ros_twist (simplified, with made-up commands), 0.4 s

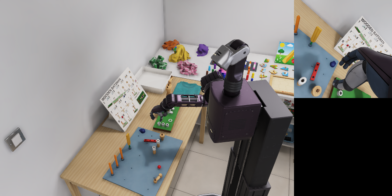R 323 -397 207, 0 -1 -100, 84 -55 1, 36, tips 12 15 104, 20 64 106, 5 63 105, -8 34 55, -18 32 50. Base. Camera 392 758 1335, -1 -77 -63, -99 8 -8

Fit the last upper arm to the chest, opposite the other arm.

twist: {linear: {x: 0.038, y: 0.202, z: -0.094}, angular: {x: 0.02, y: 0.00, z: -0.18}}
gripper: {position: 0.036}
thumb: {thumb_x: 0.000, thumb_y: 0.000, thumb_z: 0.000}
index: {index_x: 0.000, index_y: 0.000, index_z: 0.000}
middle: {middle_x: 0.000, middle_y: 0.000, middle_z: 0.000}
ring: {ring_x: 0.000, ring_y: 0.000, ring_z: 0.000}
little: {little_x: 0.000, little_y: 0.000, little_z: 0.000}
cmd_vel: {linear: {x: 0.000, y: 0.000}, angular: {z: 0.000}}
